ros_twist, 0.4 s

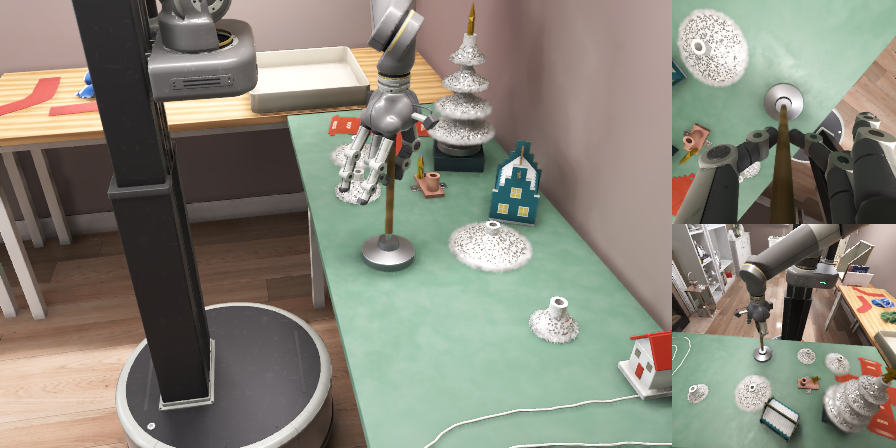R 405 -215 206, 0 0 -100, -85 -52 0, 10, tips 0 -19 175, 30 102 174, 0 15 177, -30 94 176. Camera 147 -1252 793, 12 83 -55, 99 -15 -2

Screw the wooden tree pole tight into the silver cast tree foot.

twist: {linear: {x: 0.000, y: 0.003, z: 0.000}, angular: {x: 0.00, y: 0.00, z: -2.05}}
gripper: {position: 0.000}
thumb: {thumb_x: 0.000, thumb_y: 0.000, thumb_z: 0.000}
index: {index_x: 0.000, index_y: 0.000, index_z: 0.000}
middle: {middle_x: 0.000, middle_y: 0.000, middle_z: 0.000}
ring: {ring_x: 0.000, ring_y: 0.000, ring_z: 0.000}
